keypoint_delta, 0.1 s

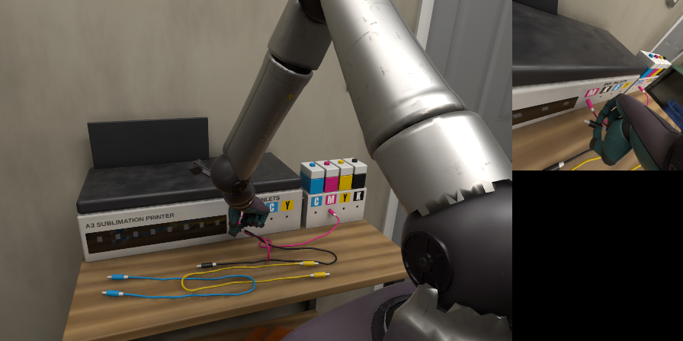R -33 429 720, -17 98 10, 51 1 86, 0, tips 17 36 106, 19 56 108, 7 45 63, -10 42 56, -22 41 51. Base. Camera 1296, 1 35 94, 100 -2 0

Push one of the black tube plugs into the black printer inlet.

R514497501501501506514501508t502517490i504483489m500500500r500500500l501499500 B500500500
